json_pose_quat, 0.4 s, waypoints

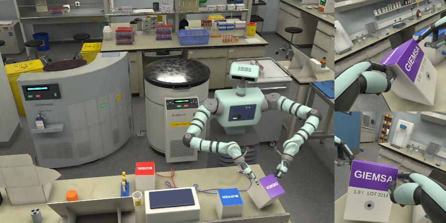R 567 -85 150, 5 47 -88, 100 2 7, 0, tips 27 65 79, 22 112 90, 4 34 53. L 574 56 145, -4 -45 -89, -98 21 -7, 0, tips 29 -63 81, 26 -67 106, 5 -34 54. Base. Camera 1903 -751 1427, -86 11 -50, 13 99 -1
{"right": {"position": [0.567, -0.085, 0.150], "rotation": [0.148, -0.672, -0.700, -0.191], "gripper": 0.000, "thumb": [0.027, 0.065, 0.079], "index": [0.022, 0.112, 0.090], "middle": [0.004, 0.034, 0.053]}, "left": {"position": [0.574, 0.056, 0.145], "rotation": [0.160, 0.605, -0.761, 0.171], "gripper": 0.000, "thumb": [0.029, -0.063, 0.081], "index": [0.026, -0.067, 0.106], "middle": [0.005, -0.034, 0.054]}, "base": [0.000, 0.000, 0.000]}

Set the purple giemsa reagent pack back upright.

{"right": {"position": [0.561, -0.076, 0.152], "rotation": [0.146, -0.651, -0.720, -0.190], "index": [0.041, 0.085, 0.101]}, "left": {"position": [0.573, 0.049, 0.152], "rotation": [0.161, 0.596, -0.766, 0.178], "thumb": [0.028, -0.065, 0.080], "index": [0.041, -0.103, 0.094], "middle": [0.005, -0.033, 0.054]}}
